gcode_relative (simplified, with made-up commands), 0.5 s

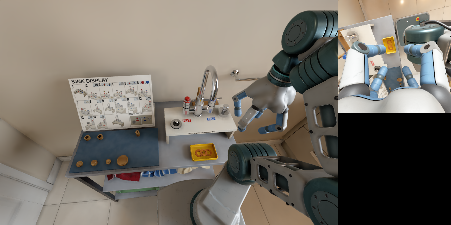R 270 -125 354, 0 1 -100, -55 84 1, 65, tips 0 -42 157, 42 0 157, 0 42 157, -42 0 157. Base. Head -5 50. Camera 16 156 723, 64 -6 -77, -9 -100 0

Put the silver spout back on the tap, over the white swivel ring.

G91 G1 X-15.3 Y-41.3 Z-3.2 A-0.1 B0.1 C-7.2 S64.3
